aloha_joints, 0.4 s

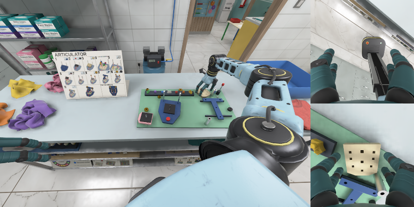R joints 71 78 -87 54 -84 75 -110, 407 -647 41, 0 0 -100, -8 -100 0, 89, tips 18 -53 131, 19 53 131, -19 52 131, -19 -52 131. L joints 125 65 -100 128 -65 98 -27, 350 216 275, 0 0 -100, 0 -100 0, 112, tips 19 66 131, 19 -66 131, -19 -66 131, -19 66 131. Torso joints 738. Base. Head -33 50. Camera 117 -44 574, 54 -35 -76, -55 -84 0
[2.175, 1.133, -1.750, 2.228, -1.142, 1.708, -0.468, 1.00, 0.019, 0.066, 0.131, 0.019, -0.066, 0.131, -0.019, -0.066, 0.131, -0.019, 0.066, 0.131, 1.241, 1.360, -1.527, 0.944, -1.460, 1.307, -1.927, 0.80, 0.018, -0.053, 0.131, 0.019, 0.053, 0.131, -0.019, 0.052, 0.131, -0.019, -0.052, 0.131, 0.738, 0.000, 0.000, 0.000, -0.580, 0.868]

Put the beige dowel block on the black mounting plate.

[2.176, 1.134, -1.750, 2.229, -1.142, 1.708, -0.468, 1.00, 0.019, 0.066, 0.131, 0.019, -0.066, 0.131, -0.019, -0.066, 0.131, -0.019, 0.066, 0.131, 1.209, 1.340, -1.533, 0.917, -1.441, 1.273, -1.936, 0.80, 0.018, -0.053, 0.131, 0.019, 0.053, 0.131, -0.019, 0.052, 0.131, -0.019, -0.052, 0.131, 0.738, 0.000, 0.000, 0.000, -0.580, 0.868]
